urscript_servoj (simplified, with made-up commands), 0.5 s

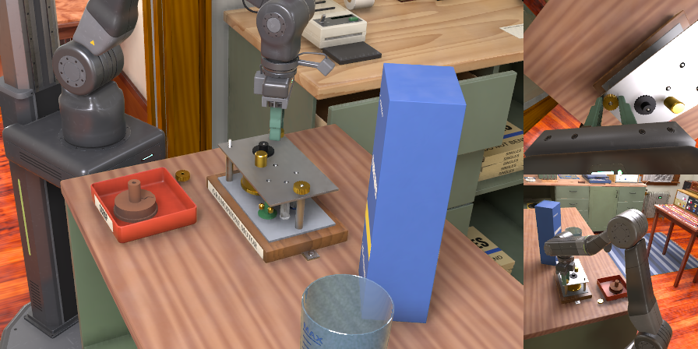R joints -13 30 81 0 68 163, 556 42 121, 0 -1 -100, 50 -87 0, 27. Torso joints 522. Base. Camera 1363 -1047 850, -52 68 -52, 78 63 3
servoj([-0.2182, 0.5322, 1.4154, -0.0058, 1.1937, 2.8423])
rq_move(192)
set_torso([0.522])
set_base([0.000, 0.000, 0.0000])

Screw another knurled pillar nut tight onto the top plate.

servoj([-0.2152, 0.5307, 1.4155, 0.0049, 1.1932, 2.8559])
rq_move(169)
set_base([0.000, 0.000, 0.0002])
